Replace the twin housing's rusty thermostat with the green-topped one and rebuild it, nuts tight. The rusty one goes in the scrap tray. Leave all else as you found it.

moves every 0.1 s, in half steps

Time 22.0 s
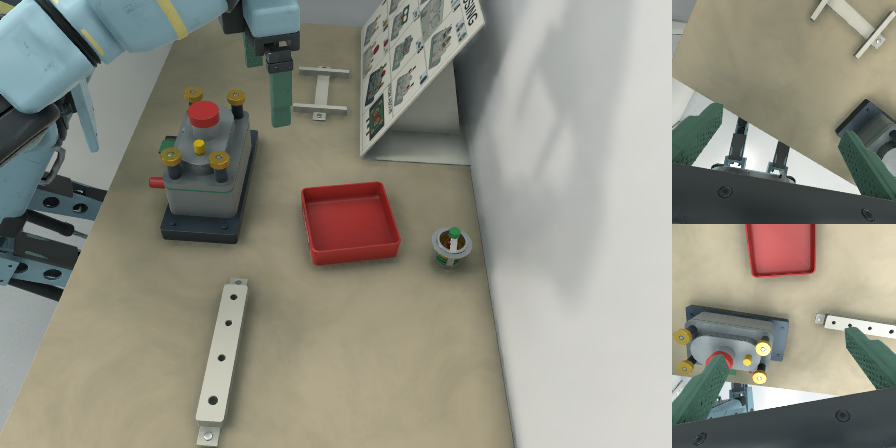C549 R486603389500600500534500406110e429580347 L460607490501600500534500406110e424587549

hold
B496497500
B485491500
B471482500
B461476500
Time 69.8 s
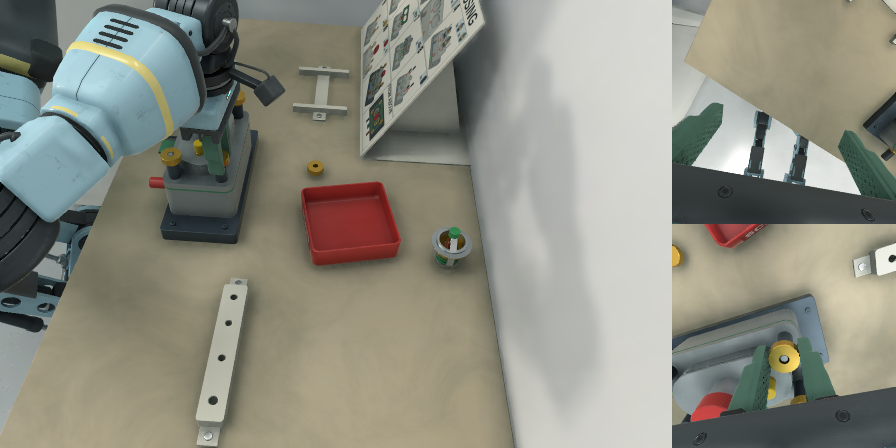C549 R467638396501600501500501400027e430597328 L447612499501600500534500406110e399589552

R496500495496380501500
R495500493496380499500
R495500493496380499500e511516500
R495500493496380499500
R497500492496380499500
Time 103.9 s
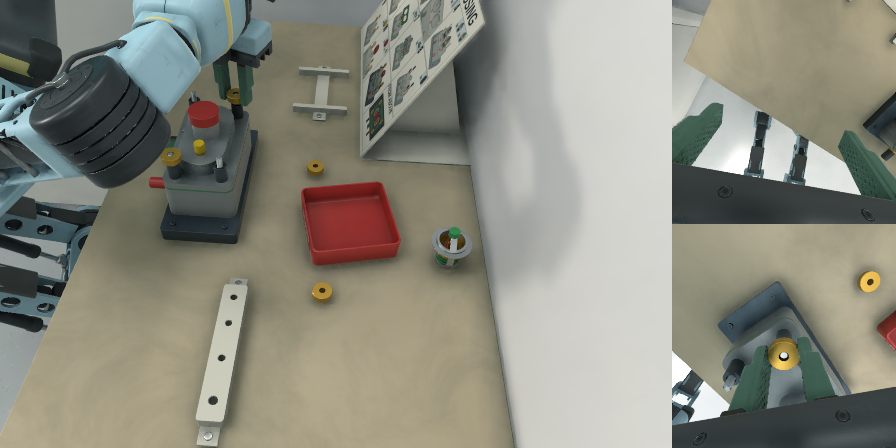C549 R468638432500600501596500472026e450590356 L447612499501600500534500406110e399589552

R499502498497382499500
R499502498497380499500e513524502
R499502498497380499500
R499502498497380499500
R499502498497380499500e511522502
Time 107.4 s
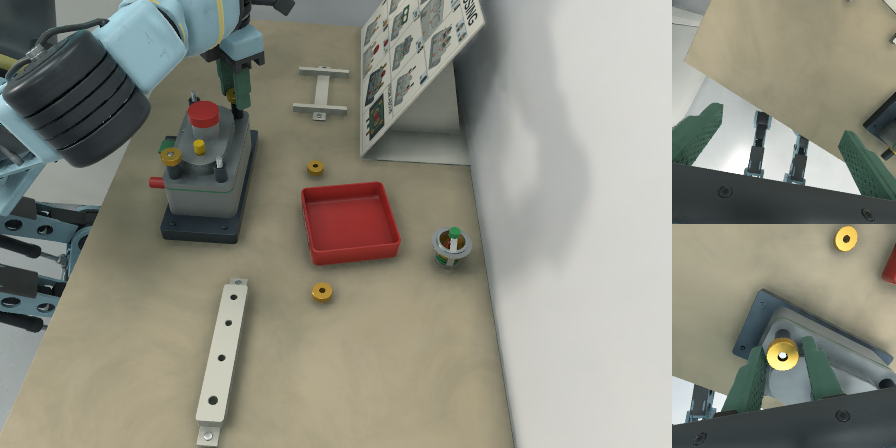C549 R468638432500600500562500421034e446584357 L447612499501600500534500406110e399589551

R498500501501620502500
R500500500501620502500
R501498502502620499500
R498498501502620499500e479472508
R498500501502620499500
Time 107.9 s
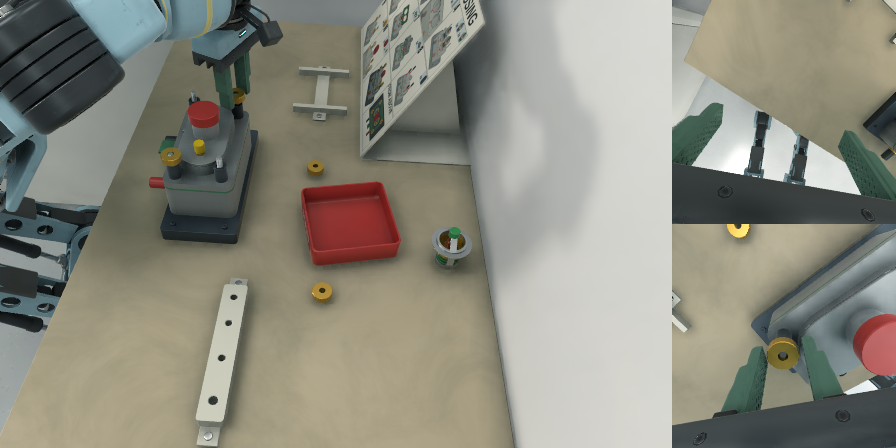C549 R468638432500600500447500415034e441577359 L446612499501600500534500406110e399589551

R500502500503618501500
R500500500500584500500
R500498500500536500500
hold
hold
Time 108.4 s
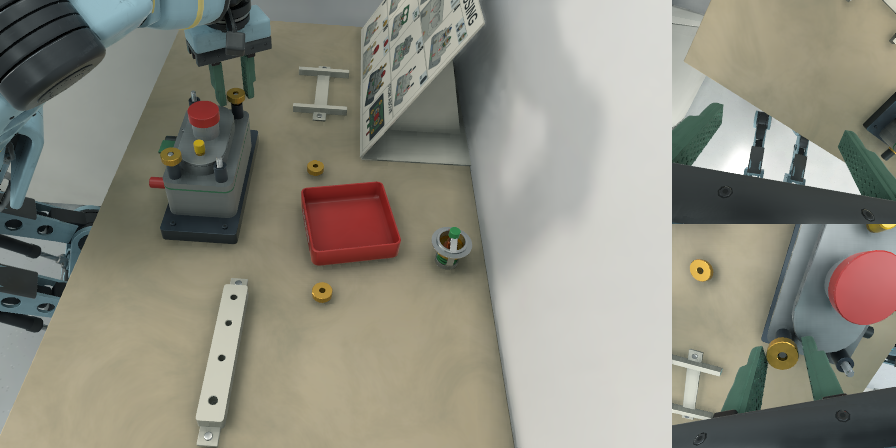C549 R468638432500600500413500451034e437572361 L447612499501600500534500406110e399589551

R502500499500450500466e521528488
R500500500500400500500
R502502499498382501500
R499502498497380499500e524532491
R501502497497380499500
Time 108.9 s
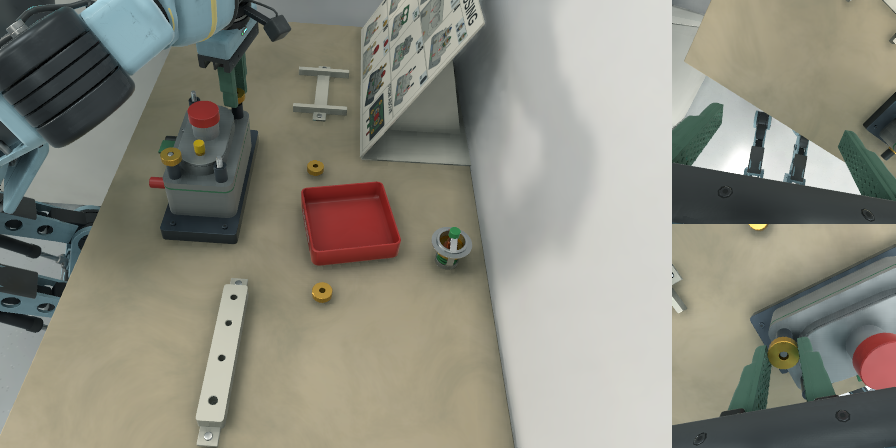C549 R468638432500600500475500403027e443580358 L446612499501600500534500406110e399589551

R501502497498380501500
R501502497498380501500
R501502497497380499500e520530497
R501502497497380499500
R501502497497380499500
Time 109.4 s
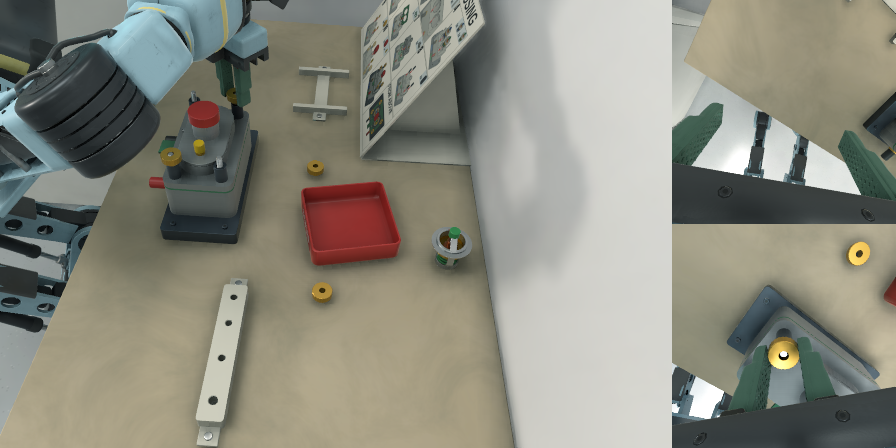C549 R468638432500600501582501443027e448587356 L447612499501600500534500406110e399589551

R499502498497380499500e515524501
R499502498497380499500
R499502498497380499500
R499502498497380497500e514522503
R499502498497378497500
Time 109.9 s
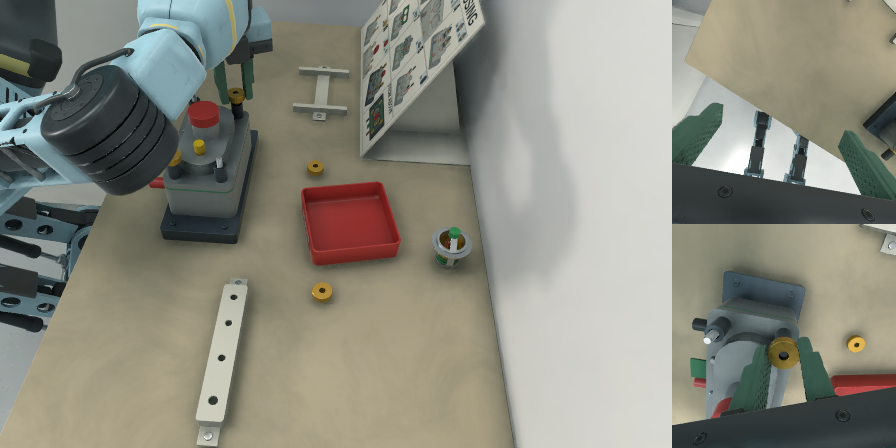C549 R468638432500600500587500549027e451593356 L447612499501600500534500406110e399589551

R499502498497378499500e513524502
R499502498498380501500
R499502498498380501500
R499502498498380501500e512524504
R499502496497380499500
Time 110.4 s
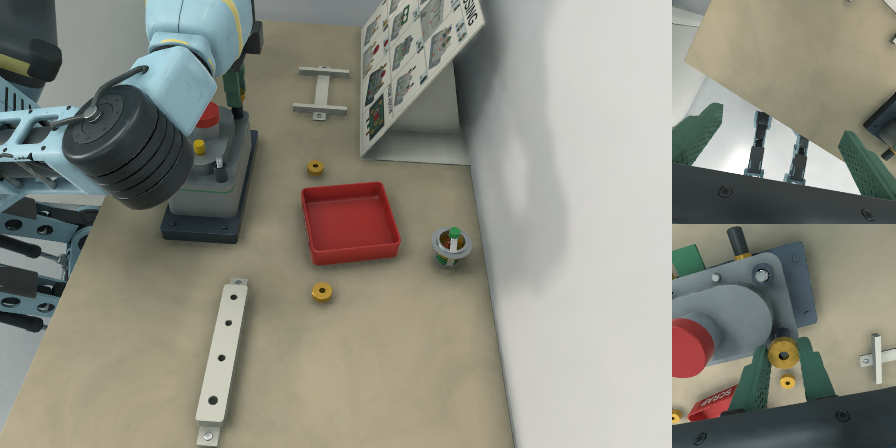C549 R468638432500600501494499600027e454599357 L446612499501600500534500406110e399589552

R499502496497380499500
R499502496496380499500e511520507
R499502496496380499500
R499502496496386499500
R501504496496428499500
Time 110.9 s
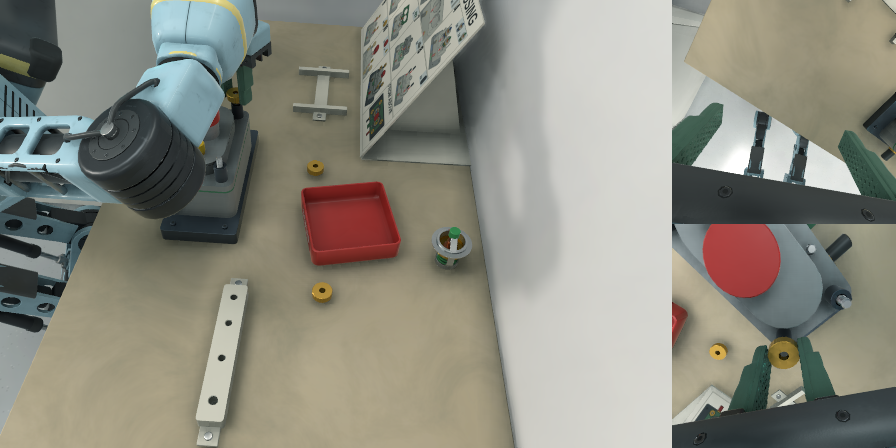C549 R468638432500600501411499545026e457603357 L447612499501600500534500406110e399589551

R501504496497474499500
hold
hold
R501504496498550501510e490478495
R501504496500600500508
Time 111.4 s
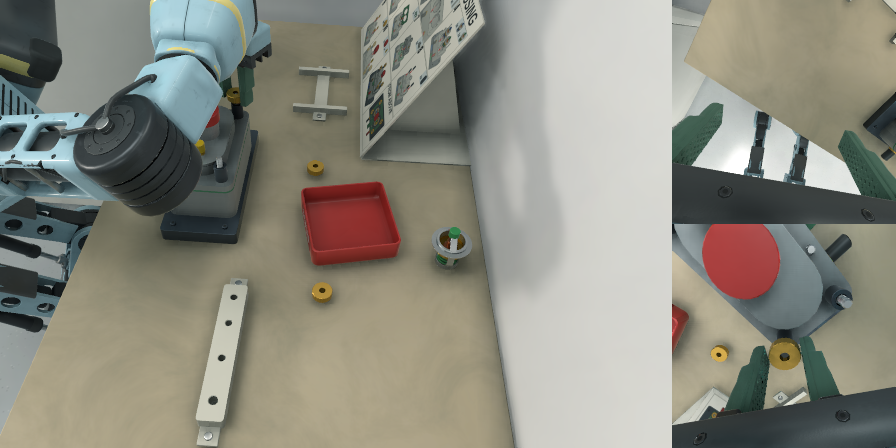C549 R468638432499600500421499561035e456602357 L447612499501600500534500406110e399589551

R499502498500620500500
R498498501500620500500e491480499
R499498503500620500500
R501500502502620499500
R500500500502620499500e490484497
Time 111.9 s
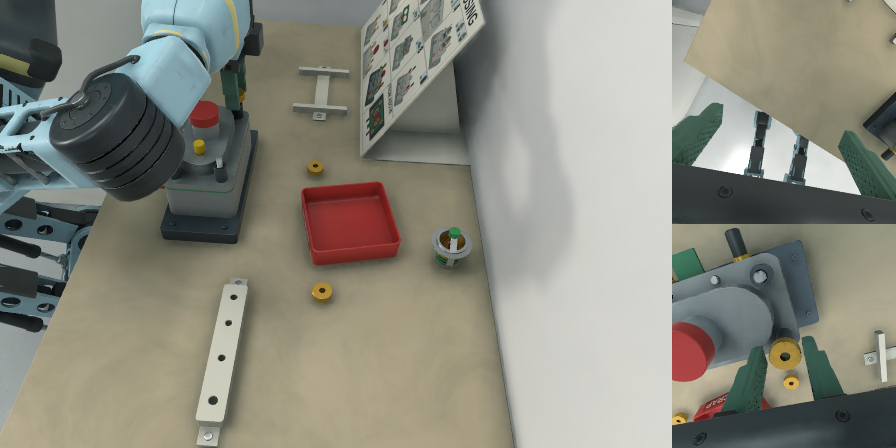C549 R468638432500600500510500600034e453595356 L447612499501600500534500406110e399589551

R500500500502618499500
R500500500500620500500
R500498500500620500500
R500498500502614499500e489482500
R500500500502606499500e497496499
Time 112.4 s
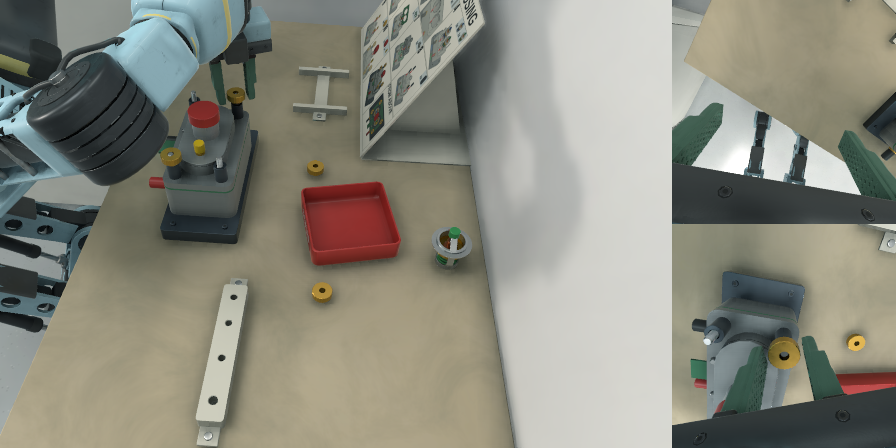C549 R468638432500600500596500528034e449590356 L446612499501600500534500406110e399589551

R500502500503610501500
R500500500503616501500
R498498501502618499500e486476503
R498500501500620500500
R500500500501620502500
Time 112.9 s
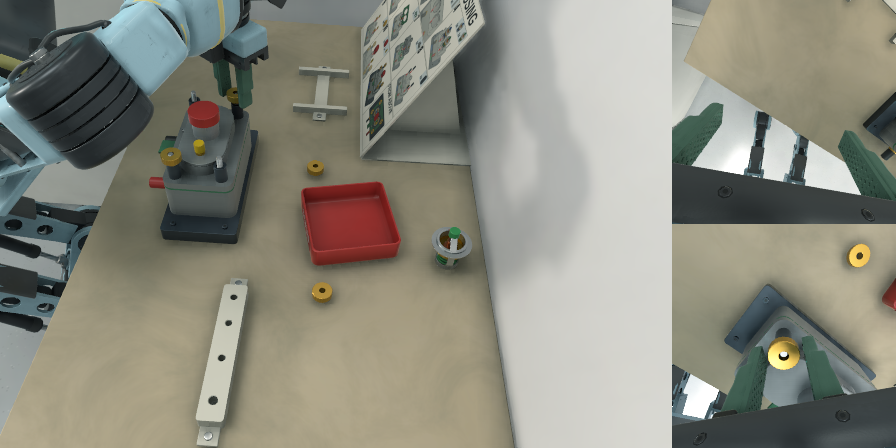C549 R468638432500600500570500429034e447585357 L446612499501600500534500406110e399589552

R500500500503620501500
R500500500502620499500e482476504
R500500500502620499500
R501498502502620499500
R498498501503620501500
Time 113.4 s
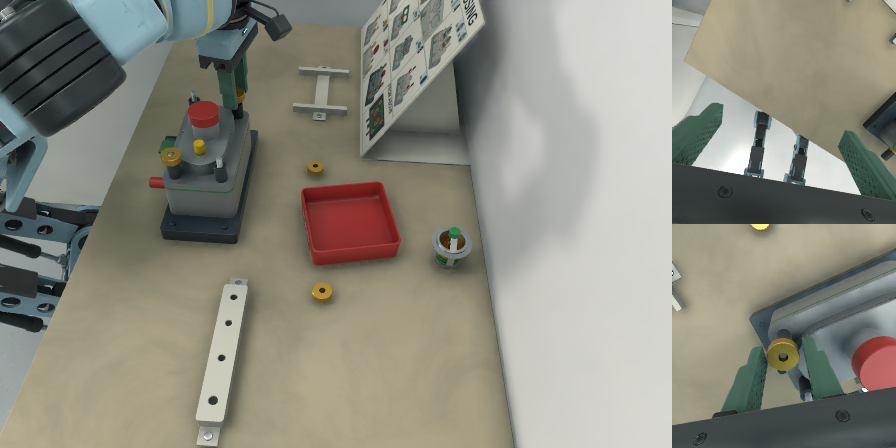C549 R468638432500600500466500406034e441577359 L447612499501600500534500406110e399589551

R498500501503618501500
R500500500500618500500e478470515
R500500500500620500500
R500500500502620499500e483480511
R500500500502584499500
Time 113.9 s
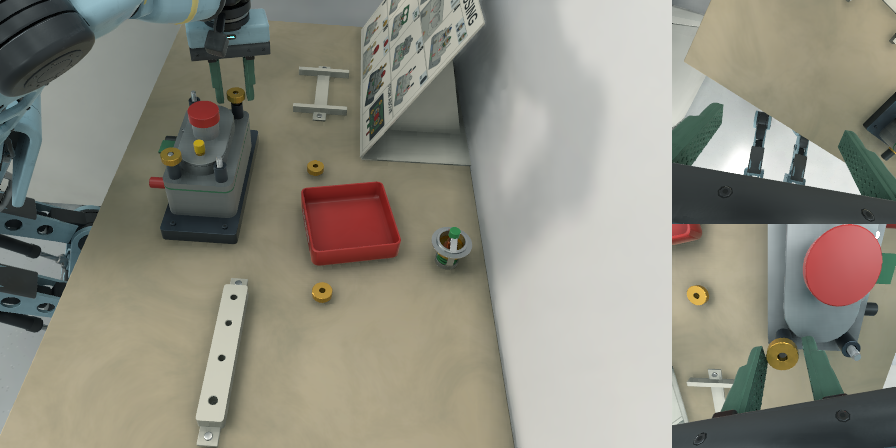C549 R468638432500600500401500485034e435569362 L446612499501600500534500406110e399589552

R500500500500536500500
R500500500500508500500
hold
R500500500500498500466e507508495
R500500500500464500500e534540481
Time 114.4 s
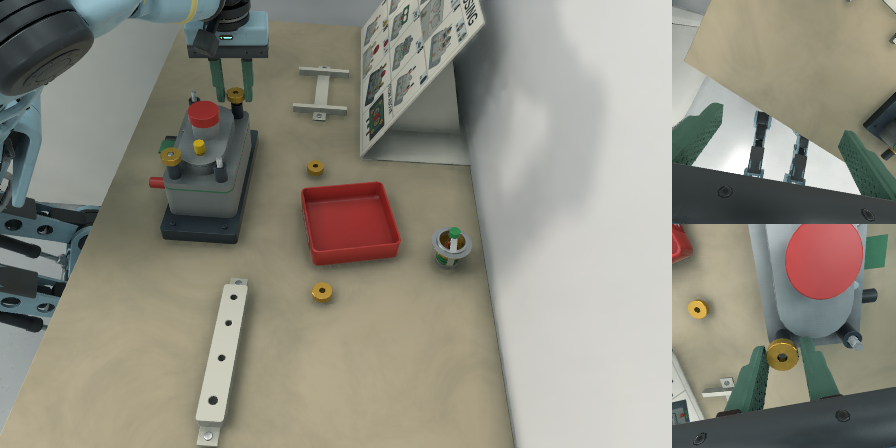C549 R468638432501600500400501490027e435569362 L446612499501600500534500406110e399589552

R500500500500416500500e549562471
R497500499500388500500
R499500498498380501500e529540487
R499500498498378501500
R499500498498378501500
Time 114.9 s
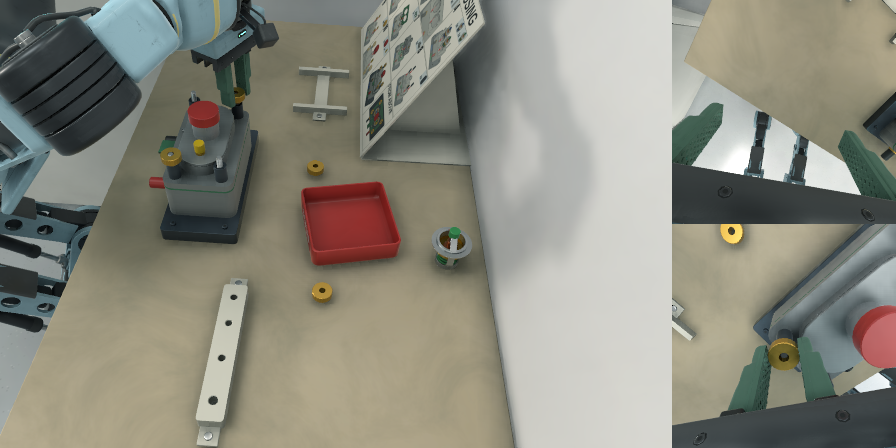C549 R468638432500600500458501409027e444581357 L447612499501600500534500406110e399589551

R499500498498380501500e520528497
R499500498498380501500
R499500498497380499500e518528498
R499500498497380499500
R499500498496384499500
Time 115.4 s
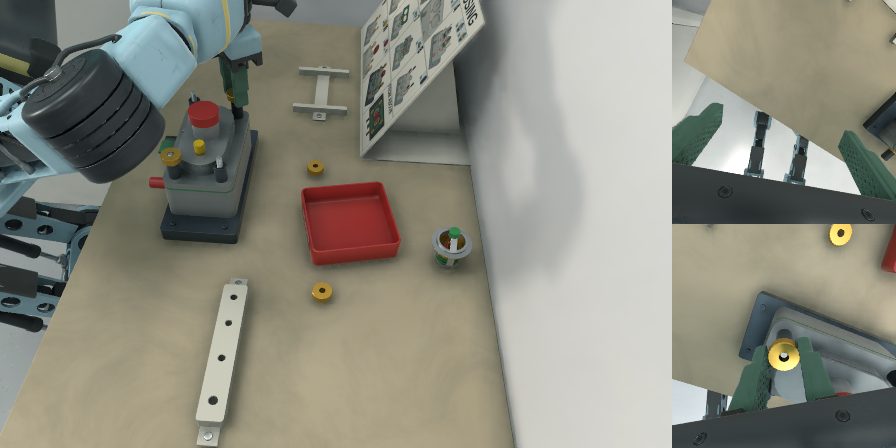C549 R468638432500600501563501422027e449589356 L447612499501600500534500406110e399589552

R499500498496392499500
R499500498497392499500
R499500498497386499500
R499500498497382499500e511520500
R501500497497380499500
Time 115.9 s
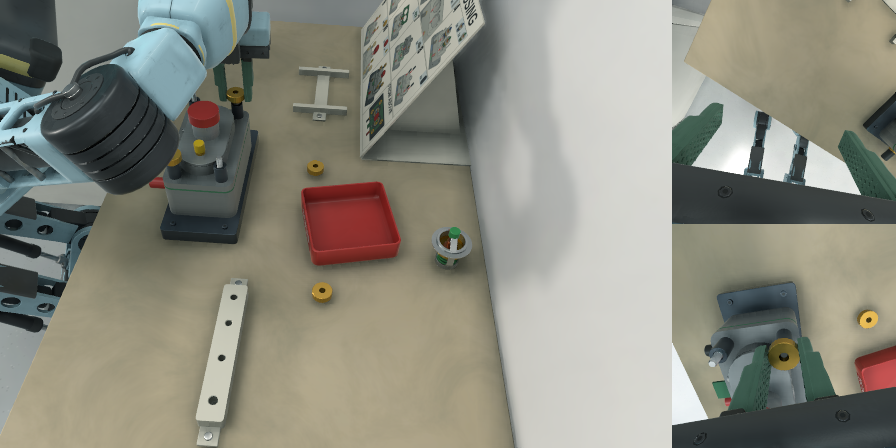C549 R468638432499600500600501504027e451593356 L447612499501600500534500406110e399589552

R501500497499380498500e513524500
R501500497499380498500
R501500496499380498500e509518501
R501500497499380498500
R501498497497380499500e511524502
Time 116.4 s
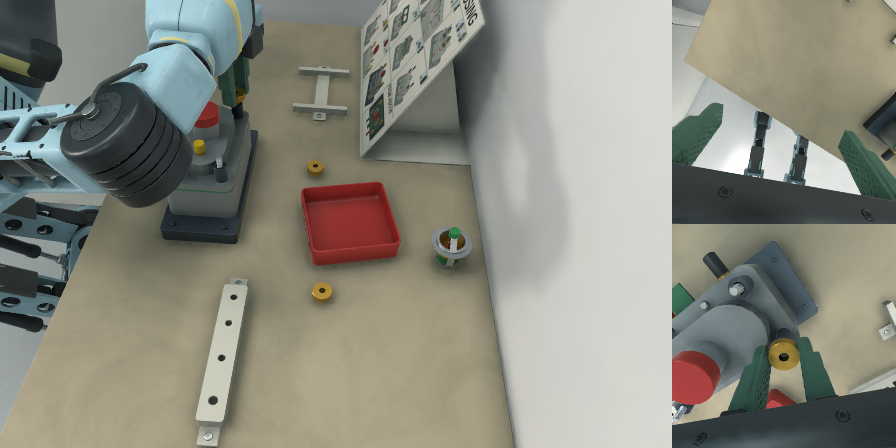C549 R468637432499600500529500596027e454598357 L447612499501600500534500406110e399589552

R501498497497380499500
R501498497497380499500
R501498497497380499500e510520503
R501498497498380501500
R499498498498380501500
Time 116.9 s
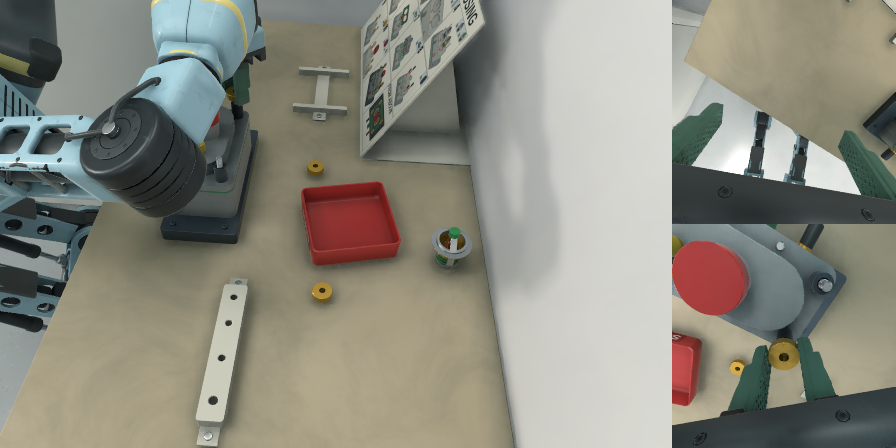C549 R468637432499600500427500568027e457603358 L447612499501600500534500406110e399589551

R499498498500404500500e504512501
R501498497500450500500
hold
hold
R499482498500526500500e489472498
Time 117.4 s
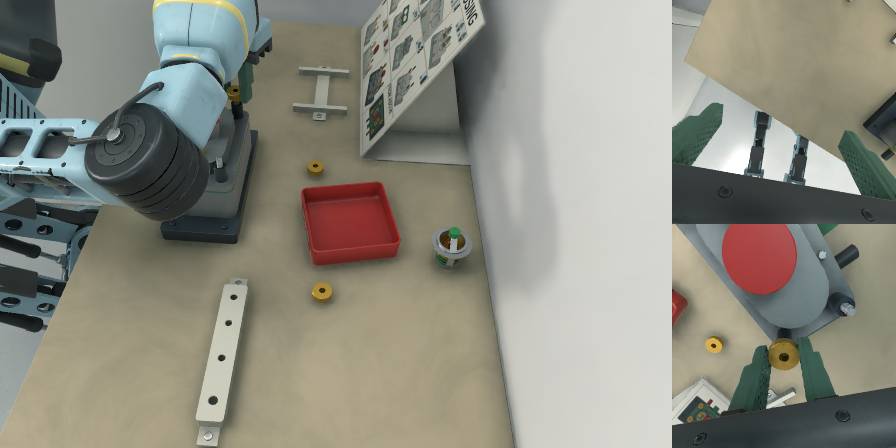C549 R468637432499600500409499542027e458605358 L447612499501600500534500406110e399589552

R501466496500554500500e475442494
R511464483499584498500
R522472468502604499500
R535488451502612499500
R545502437500614500500
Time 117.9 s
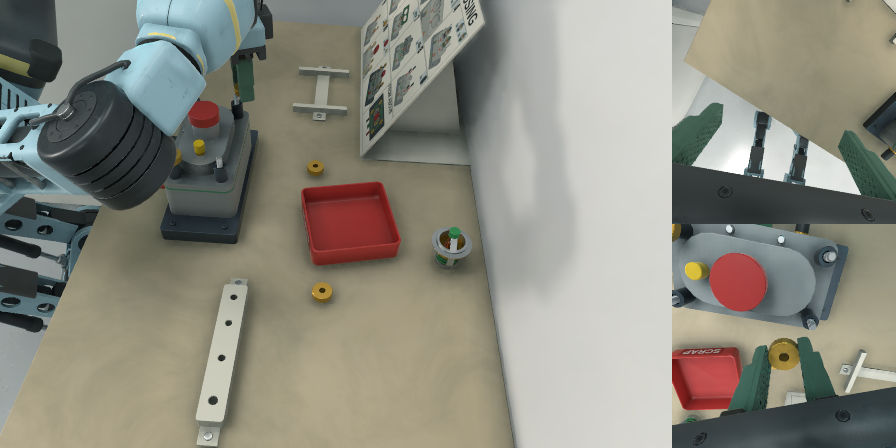C549 R472630426500600500463500593027e451595353 L447612499501600500534500406110e399589551

R549514431500614500500e482512456
R550520428502614499500e484520457
R552526428500614500500e483520459
R552526428500614500500e484520463
R551528430500612500500
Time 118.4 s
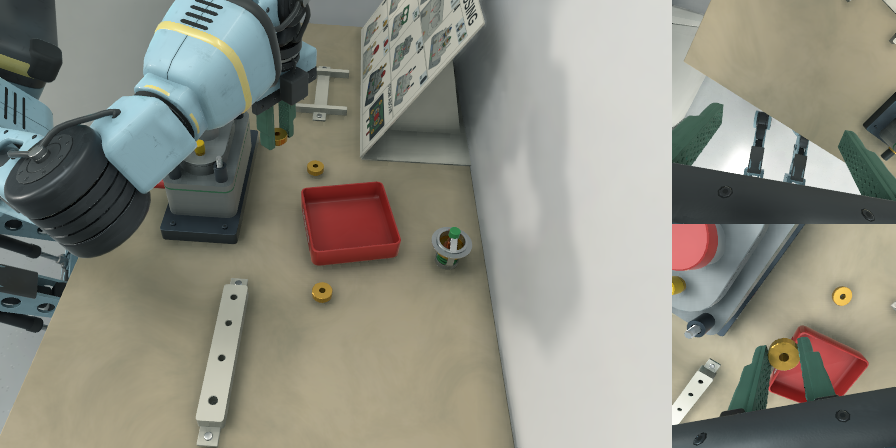C549 R487636404500600500571500570027e446600342 L447612499501600500534500406110e399589551

R549530431500612500500
R549532431500614500500
R549532431500614500500
R549534431500612500500e493522481
R550536433499612498500
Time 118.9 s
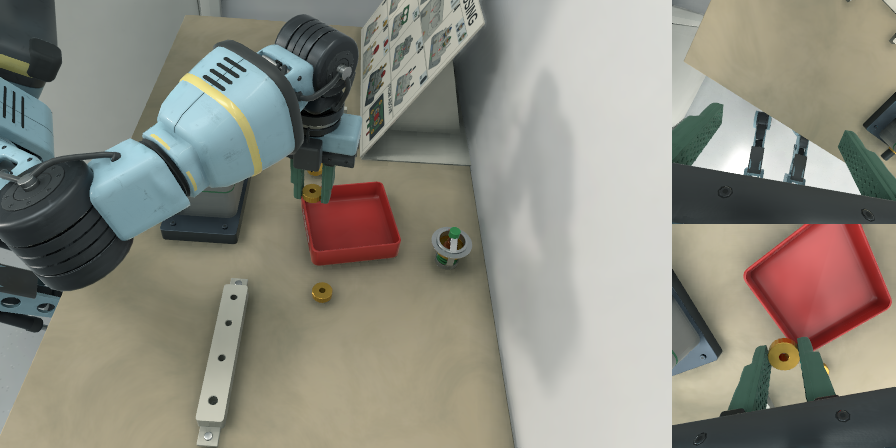C549 R501645386499600500596501472027e443604336 L446612499501600500534500406110e399589552

R550538433500614500500
R548536433500614500500
R547538432500614500500
R548542433499614498500
R545544437499612498500e509520501
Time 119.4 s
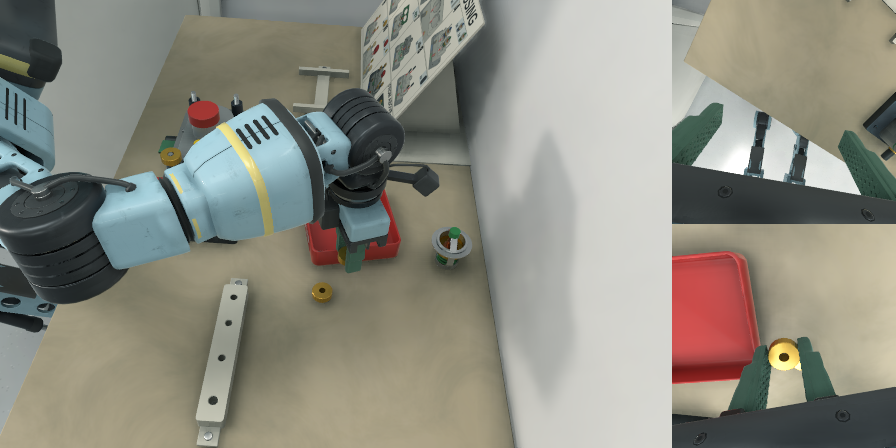C549 R514656367500600500523500403027e443607334 L446612499501600500534500406110e399589551

R540546445500614500500
R524548468500614500500
R507544489499610498500
R500534500499592498500
R498522501500568500500
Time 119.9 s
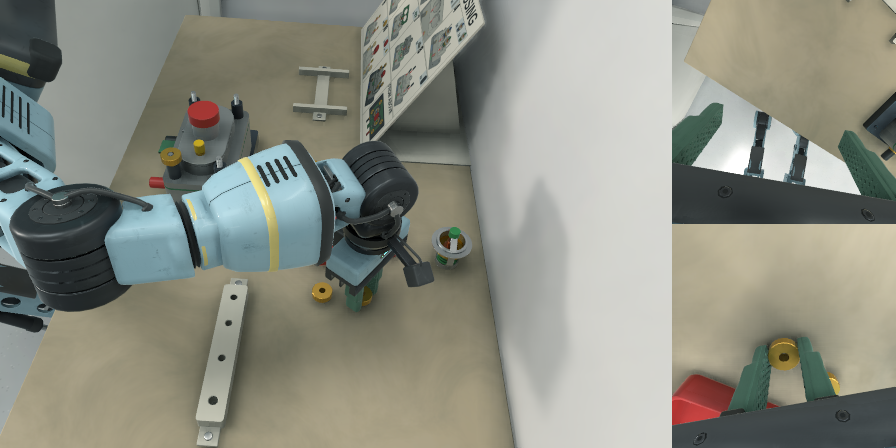C549 R518667361500600500434500425027e445611335 L446612499501600500534500406110e399589551

R501512502500538500500
hold
hold
hold
R499508503501500502511
hold
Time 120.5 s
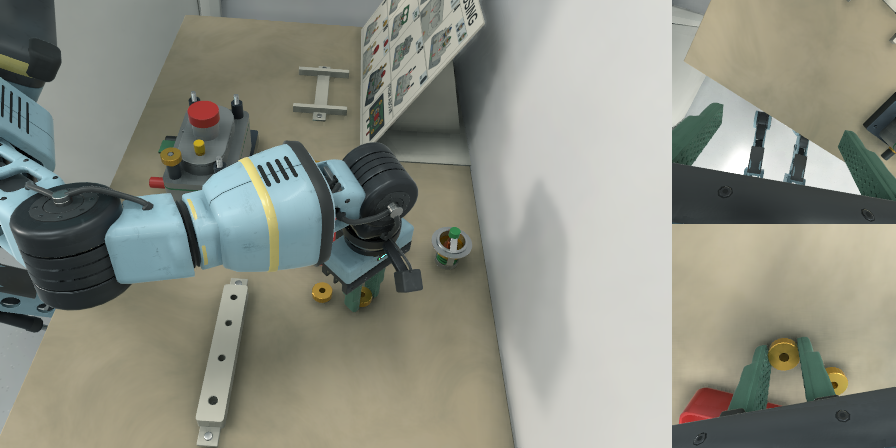C549 R518667361500600500426500433031e445611335 L446612499501600500534500406110e399589551

R500506500
hold
R500486500500502500500
R500460500500506500500
R484438510499512498500
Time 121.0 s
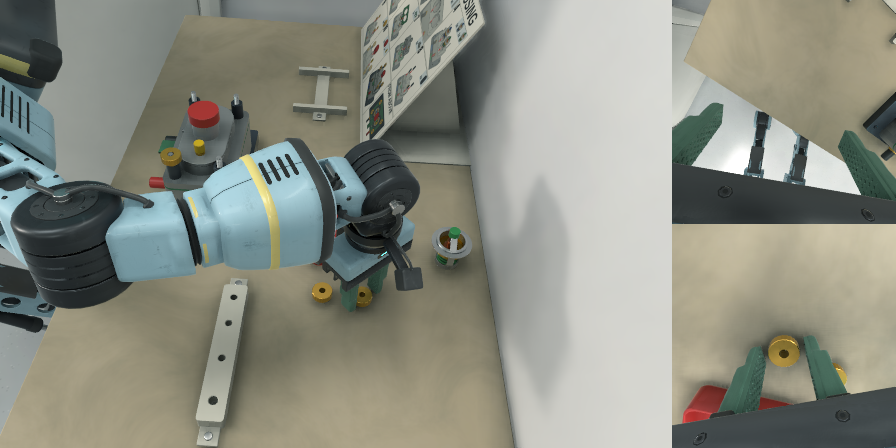C549 R518664362500600500424500435038e445609335 L447612499501600500534500406110e399589552

R457430522500518500500
R429432534500522500500
R412436545500524500500e461496463
R401442551500522500500
R398446552501522502500
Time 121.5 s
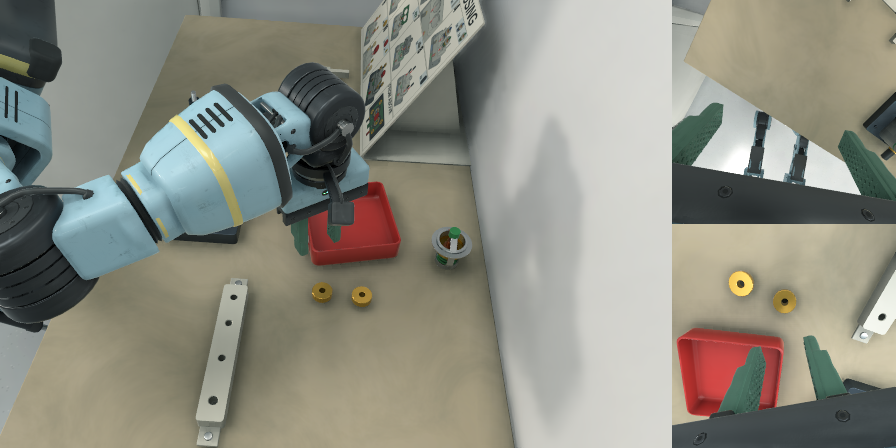C549 R502648370501600499414500449038e436606328 L446612499501600500534500406110e399589551

R396450553501522502500
R394452554503522501500
R394456554503522501500
R392458554501522502500
R392464554501522502500
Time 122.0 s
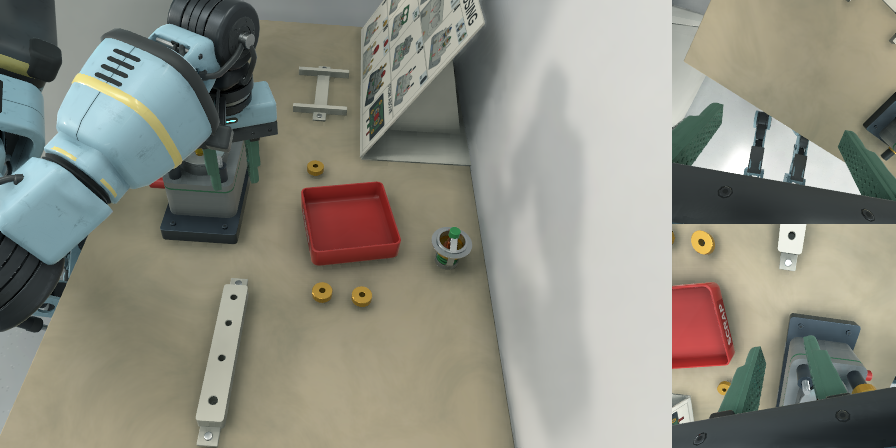C549 R471634385501600500405501469038e429603324 L447612499501600500534500406110e399589551

R393472556501522502500
R407494549501522502500e478460504
R432520535501522502500e481472501
R459536521501522502500
R482542509501516502500
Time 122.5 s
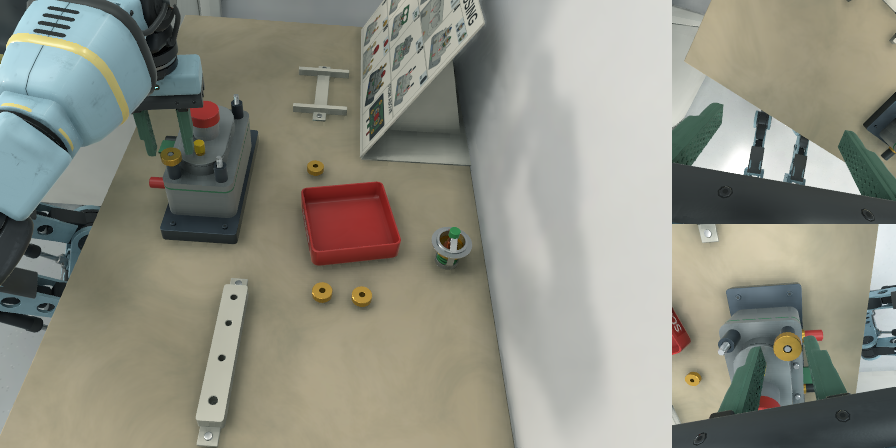C549 R451634396501600499401501488038e426596324 L446612499501600500534500406110e399589551

R496534501503510501500
R500516500
hold
hold
hold
hold
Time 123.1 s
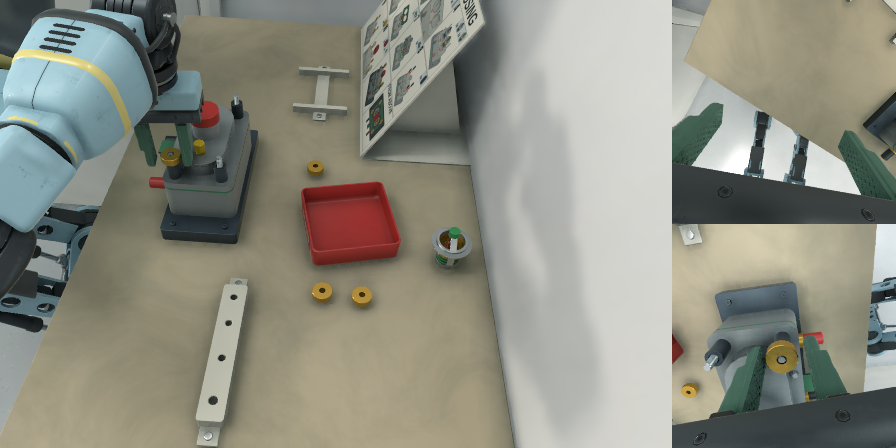C549 R450639396500600500400500494038e426598323 L447612499501600500534500406110e399589551

R502500499498452501462
R501500497498402501500
R501500497498382501500
R497500497498378501500e510518498
R497500497498378501500
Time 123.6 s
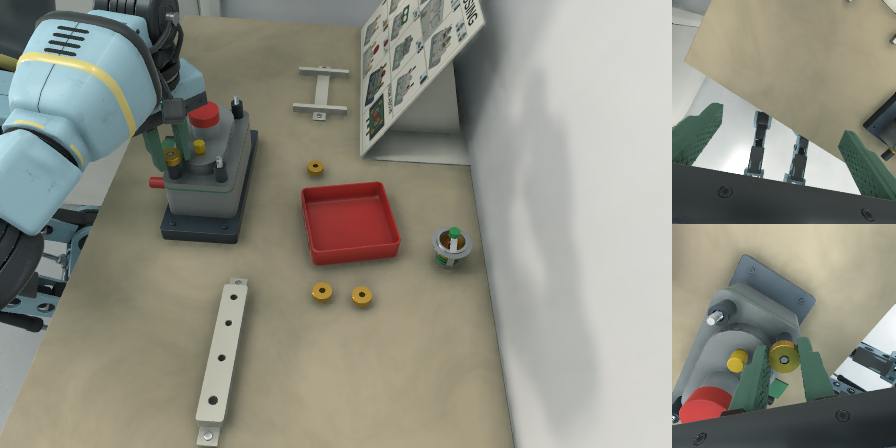C549 R450639396500600500434500425026e427600323 L447612499501600500534500406110e399589552

R497500497498380501500
R497500497497380499500
R496500495497380499500
R496500495497378499500e506512500
R495500493496378499500
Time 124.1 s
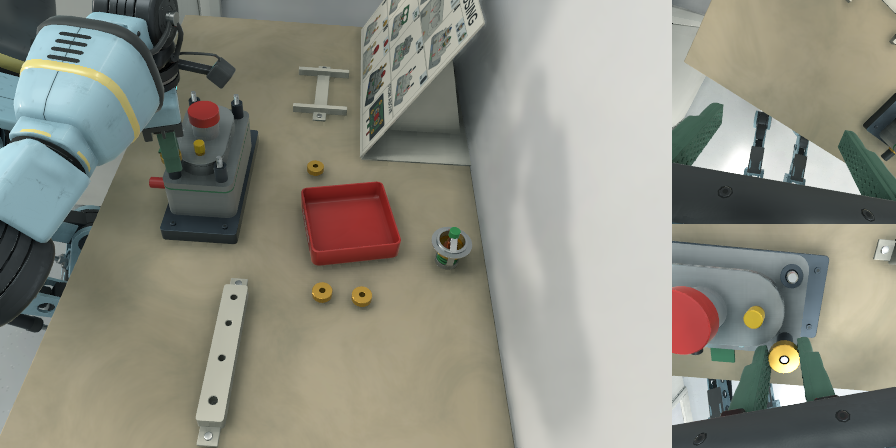C549 R451639397501600501539501408026e429603323 L447612499501600500534500406110e399589551

R495500493496380499500
R495500493496380499500e507510502
R497500492496380499500e509512501
R497500491496378499500e507510502
R497500491495380498500e504506501
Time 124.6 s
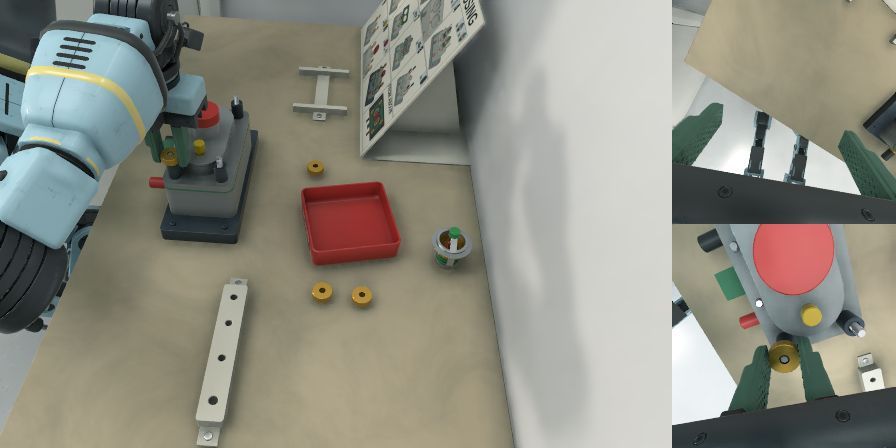C549 R450639397500600502600501494026e430606324 L447612499501600500534500406110e399589551

R498500490495380498500e504506501
R499500492497380497500e505508502
R499500492497380499500
R499500492497380499500
R501500491497378497500
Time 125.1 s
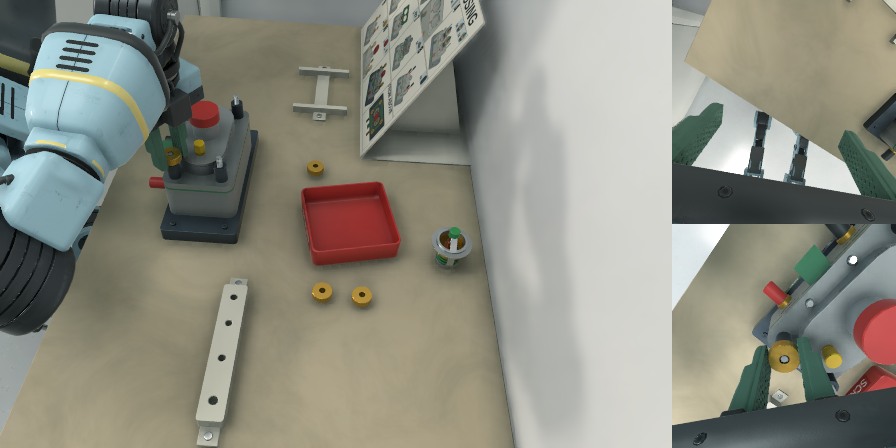C549 R450639397499600501549500587026e432607324 L447612499501600500534500406110e399589551

R501500491497380497500
R501500491497380497500e504510501
R502500493497380499500e508510504
R502500493497380499500
R502500493497378497500
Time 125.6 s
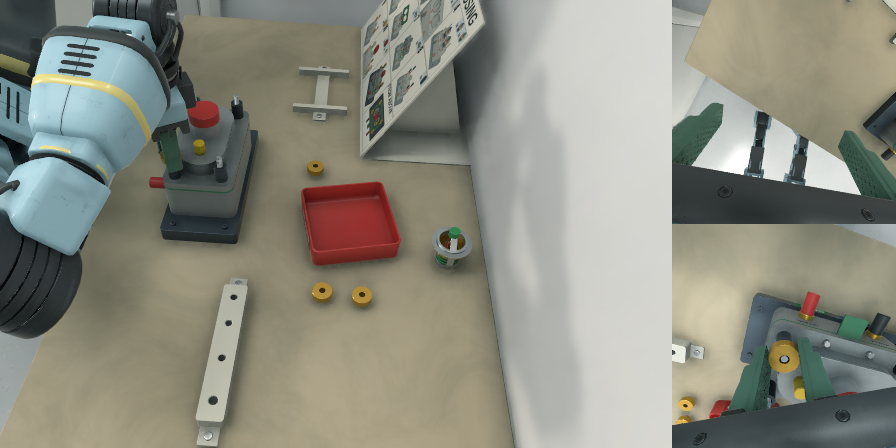C549 R450639397499600501444499583026e433609324 L446612499501600500534500406110e399589551

R500500494497386497500
R500500494496428499500
hold
R501502496497496499500
hold
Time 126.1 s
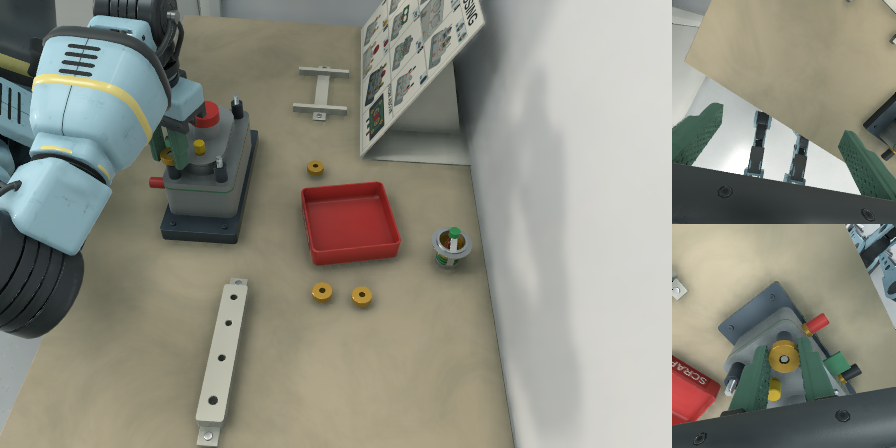C549 R450639396499600501409499542026e433609324 L447612499501600500534500406110e399589551

R501502496497508499510
R501502496497550499508e503502501
R501502496500596500500
R501502496500618500500
R501502496500622500500
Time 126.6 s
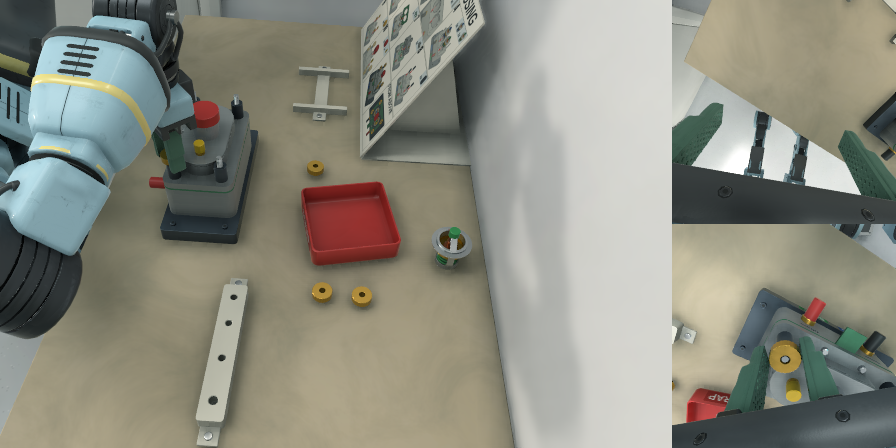C549 R450639396500600501437499577030e432609324 L446612499501600500534500406110e399589551

R499500498500622500500e497496499
R500498500500622500500
R500500500500622500500
R502500499500620500500
R500500500500620500500
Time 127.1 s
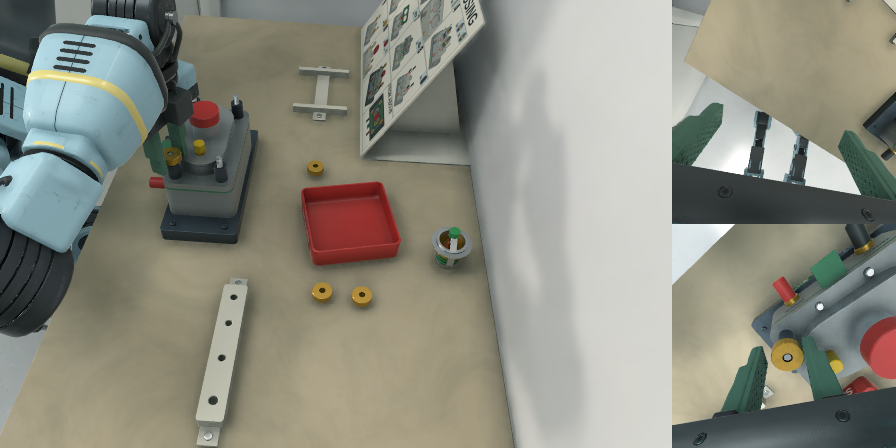C549 R450639396500600500552500585034e431607324 L446612499501600500534500406110e399589552

R500500500502620499500e497498499
R500500500502620499500
R500500500503620501500
R500500500503620501500
R500500500501620502500e497496499
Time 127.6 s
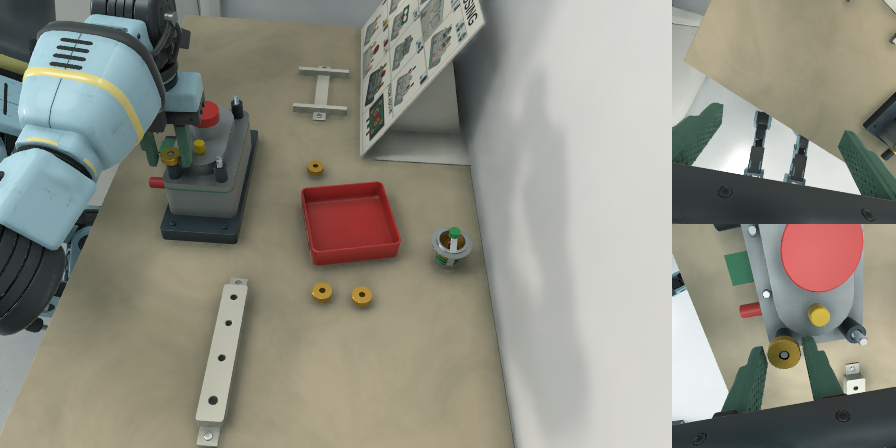C549 R450639396500600500600500502034e430605323 L447612499501600500534500406110e399589552

R500500500501620502500
R500500500500620500500
R500500500502620499500
R498500501502620499500
R500500500503620501500e498498501
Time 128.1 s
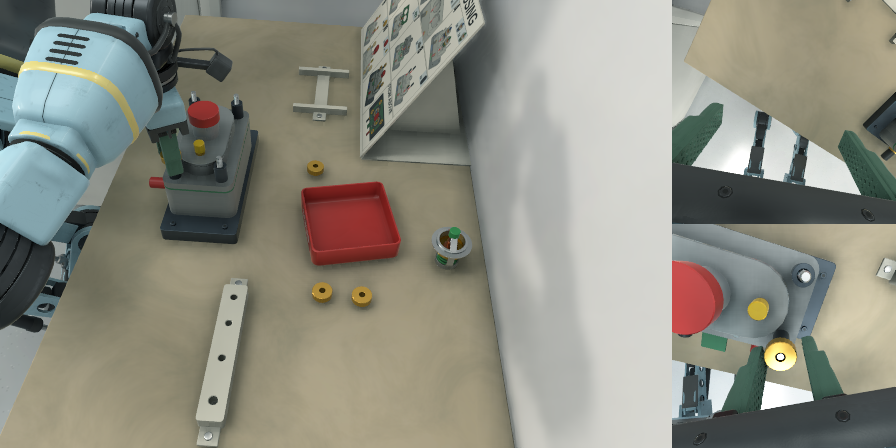C549 R450639396500600500535500406034e428603323 L446612499501600500534500406110e399589551

R500500500503620501500
R500500500501620502500
R500498500500620500500
R500500500500620500500
R500500500502612499500e496494499
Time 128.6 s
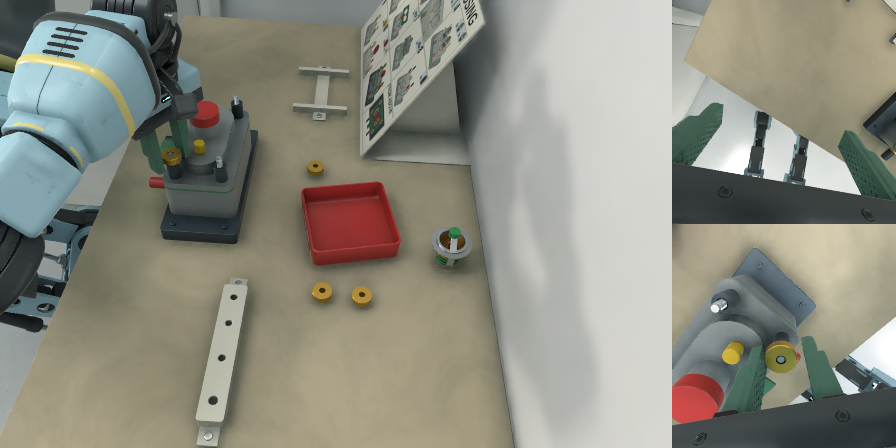C549 R450639396500600500440500420034e427600323 L446612499501600500534500406110e399589551

R500500500502570499500
R500500500500526500500
hold
hold
R500500500500450500466
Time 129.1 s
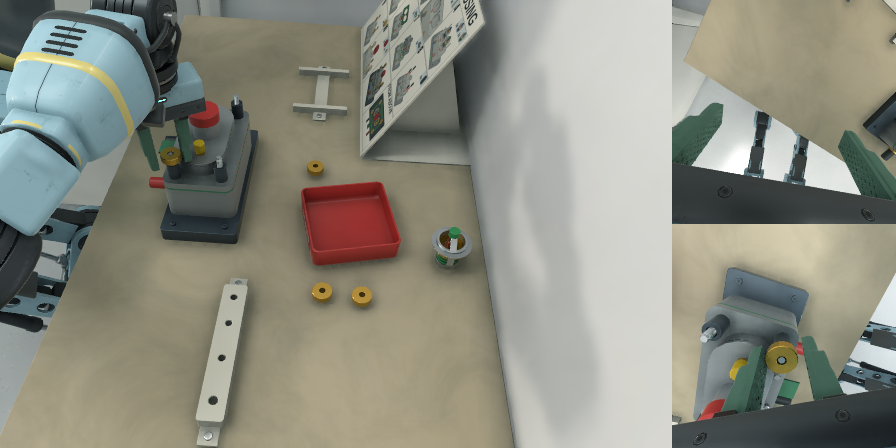C549 R450639396500600500412500452034e427600323 L447612499501600500534500406110e399589552

R500500500500400500500
R500500500500382500500
R497500497498380501500e508514499
R496500495497378499500
R496500495497378499500
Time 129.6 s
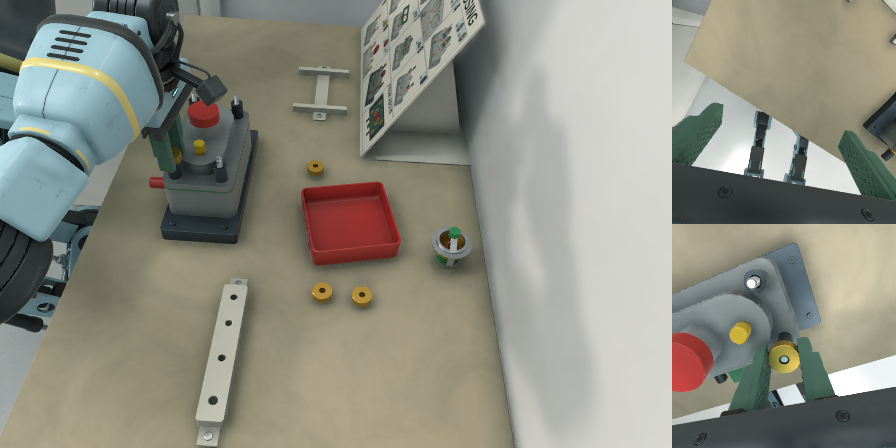C549 R451639397501600501495501400026e428602323 L447612499501600500534500406110e399589552

R496500495496378499500e509512501
R495500493496380499500
R495500493496380499500
R495500493496380499500
R497500492496380499500
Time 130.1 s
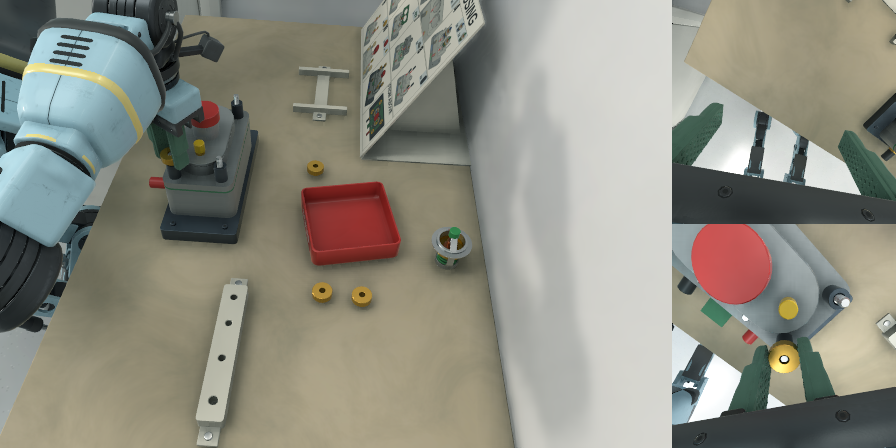C549 R450639397500600502587501451026e429604323 L447612499501600500534500406110e399589552

R497500491496380499500e507510502
R497500491495378498500e507510502
R498500490495378498500e507510502
R498500490495380498500
R499500492497380497500
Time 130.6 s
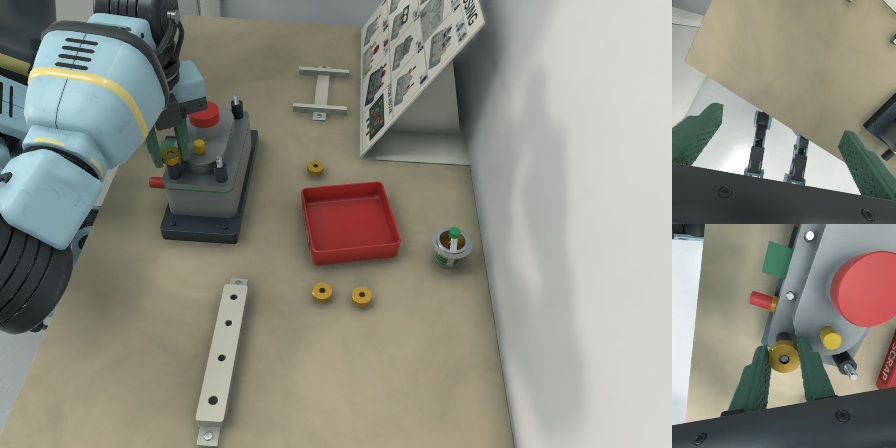C549 R450639397499600501582500557026e431606324 L447612499501600500534500406110e399589551

R501500491497380497500
R501500491497380499500
R501500491497378499500e504510501
R501500491497380499500e506512500
R502500493497380497500e504508499
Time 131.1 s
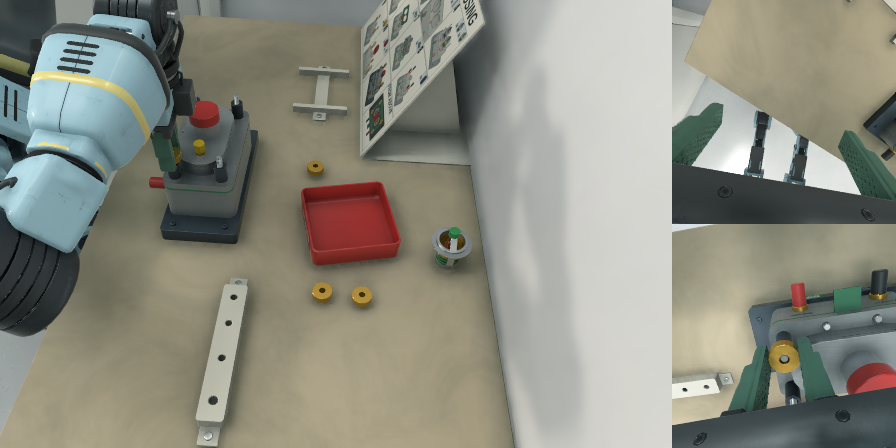C549 R450638397499600501485499599026e432608324 L446612499501600500534500406110e399589551

R502500493497380497500
R502500493497380499500
R500500494497388499500e505508502
R500500494497428499500
hold
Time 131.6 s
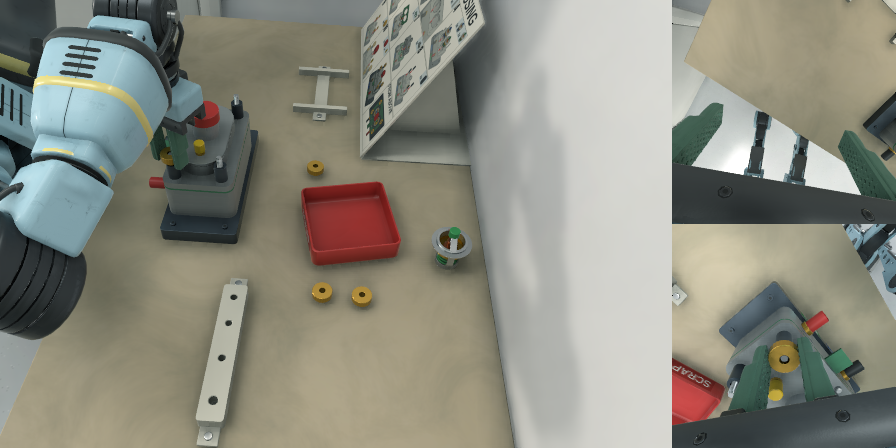C549 R450638396499600501410499544026e433610324 L447612499501600500534500406110e399589551

R501500496497496499500
hold
R501500496497508499510
R500500494497550499508
R501500496497594499500
